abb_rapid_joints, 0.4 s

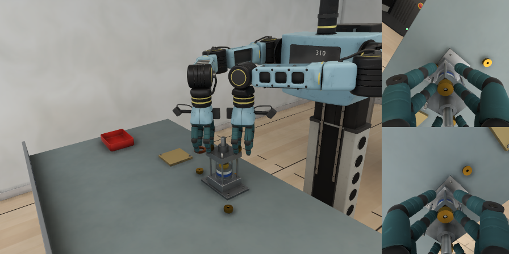R joints 88 11 -86 61 -93 92 7, 565 -47 142, -1 0 -100, -73 -68 1, 25, tips 19 -21 131, 19 20 131, -19 21 131, -19 -21 131. L joints 94 22 -94 89 -87 87 106, 481 41 143, 0 0 -100, 78 63 0, 25, tips 18 21 131, 19 -21 131, -19 -21 131, -19 21 131. Torso joints 714. Base. Camera 1025 622 530, -49 -79 -37, -83 55 -6
T_ROB_R: MoveAbsJ [88.1,10.9,-86.1,60.7,-93.1,92.4,6.8], vmax, fine, tool0;
T_ROB_R: g_MoveTo 24.6;
T_ROB_R: Set_thumb [18.6,-20.9,131.2];
T_ROB_R: Set_index [18.6,20.0,131.1];
T_ROB_R: Set_middle [-18.6,20.9,131.4];
T_ROB_R: Set_ring [-18.6,-21.1,131.4];
T_ROB_L: MoveAbsJ [93.9,21.5,-94.3,89.4,-86.8,87.2,106.4], vmax, fine, tool0;
T_ROB_L: g_MoveTo 25.4;
T_ROB_L: Set_thumb [18.5,21.0,131.4];
T_ROB_L: Set_index [18.6,-20.6,131.2];
T_ROB_L: Set_middle [-18.6,-21.1,131.3];
T_ROB_L: Set_ring [-18.6,21.2,131.2];
Set_torso [713.9];
Set_base [0.0,0.0,0.0];

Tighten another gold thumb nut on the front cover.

T_ROB_R: MoveAbsJ [88.6,6.8,-86.9,55.5,-92.7,91.5,-51.3], vmax, fine, tool0;
T_ROB_R: g_MoveTo 25.3;
T_ROB_R: Set_thumb [18.6,-20.1,130.7];
T_ROB_R: Set_index [18.6,19.6,130.8];
T_ROB_R: Set_middle [-18.6,19.8,131.0];
T_ROB_R: Set_ring [-18.6,-20.2,130.7];
T_ROB_L: MoveAbsJ [95.1,19.2,-95.8,89.1,-85.3,86.2,161.4], vmax, fine, tool0;
T_ROB_L: g_MoveTo 25.0;
T_ROB_L: Set_thumb [18.5,18.9,131.4];
T_ROB_L: Set_index [18.6,-18.7,131.0];
T_ROB_L: Set_middle [-18.6,-18.9,131.4];
T_ROB_L: Set_ring [-18.6,18.7,131.5];
Set_torso [715.0];
Set_base [-0.1,0.0,0.0];
